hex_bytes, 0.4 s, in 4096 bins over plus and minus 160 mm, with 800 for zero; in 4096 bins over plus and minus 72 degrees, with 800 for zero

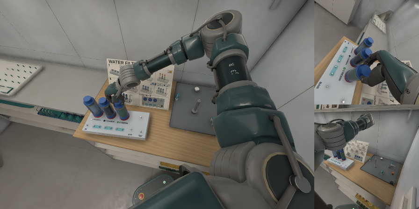R -208 526 373, 0 100 1, -95 0 30, 35, tips 14 20 125, 24 69 126, 7 70 126, -10 40 66, -22 39 60. Base. Head -27 56. Camera 737, 0 83 56, 100 0 0

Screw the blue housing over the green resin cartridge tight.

7EB80C8087FF807C08CFB8128857E37FC7C77F57F97C77F38018007CB8098007DB800800800800800
